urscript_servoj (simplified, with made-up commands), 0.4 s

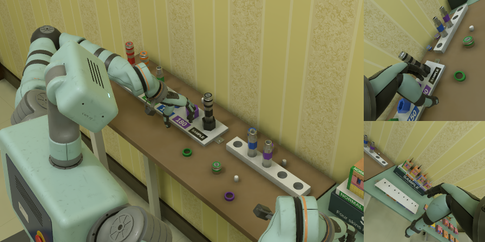R joints 129 134 -84 118 139 -107 47, 317 -471 329, 0 0 -100, 100 0 0, 81, tips 13 -10 103, 18 89 104, 3 90 105. L joints 65 81 -63 131 71 -71 83, 459 218 66, 0 -1 -100, -97 24 0, 52, tips 13 -7 104, 20 -72 106, 5 -72 105. Torso joints 225. Base. Camera -212 -875 1237, 39 63 -67, 82 -57 -5
right: servoj([2.2528, 2.3428, -1.4600, 2.0547, 2.4220, -1.8596, 0.8138])
right: rq_move(0)
right: set_thumb([0.013, -0.010, 0.103])
right: set_index([0.018, 0.089, 0.104])
right: set_middle([0.003, 0.090, 0.105])
left: servoj([1.1349, 1.4090, -1.0998, 2.2868, 1.2356, -1.2403, 1.4474])
left: rq_move(89)
left: set_thumb([0.013, -0.007, 0.104])
left: set_index([0.020, -0.072, 0.106])
left: set_middle([0.005, -0.072, 0.105])
set_torso([0.225])
set_base([0.000, 0.000, 0.0000])

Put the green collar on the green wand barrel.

right: servoj([2.2528, 2.3425, -1.4505, 2.0522, 2.4302, -1.8679, 0.8181])
left: servoj([1.2038, 1.2202, -1.1791, 2.3445, 1.1883, -1.4609, 1.7114])
left: rq_move(87)
left: set_index([0.020, -0.072, 0.105])
set_torso([0.223])
set_base([0.000, 0.000, -0.0001])
